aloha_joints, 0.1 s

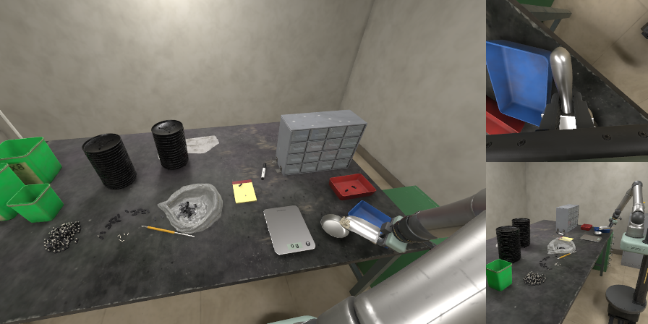R joints 81 40 22 114 5 17 -114, 319 -439 88, 32 -8 -94, -64 72 -28, 18. Torso joints 527. Base. Camera 16 135 789, 76 -13 -64, -17 -99 0
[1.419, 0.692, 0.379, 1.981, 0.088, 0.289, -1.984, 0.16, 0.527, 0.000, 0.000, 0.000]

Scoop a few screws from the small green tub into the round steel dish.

[1.104, 0.598, 0.121, 2.001, -0.097, 0.292, -1.698, 0.00, 0.527, 0.000, 0.000, 0.000]
